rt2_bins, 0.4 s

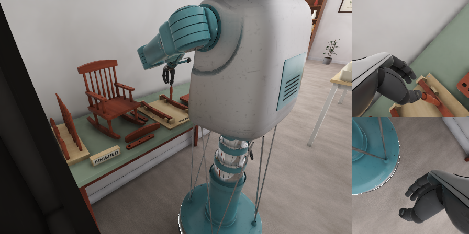R 30 -301 465, -67 -6 -74, 74 7 -67, 30, tips 15 24 124, 21 69 125, 4 69 125. L 547 -109 873, -1 -1 -100, -99 12 1, 27, tips 15 -26 125, 24 -67 125, 7 -68 125. Base. Camera -312 638 1260, 64 -60 -49, -68 -73 0

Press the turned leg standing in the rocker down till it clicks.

0 128 128 128 128 128 128 176 128 128 128 128 128 128 128 128 128 128 128 144 128 128 128 170 128 129 128 128 128 128 128 128 128 128 128 128
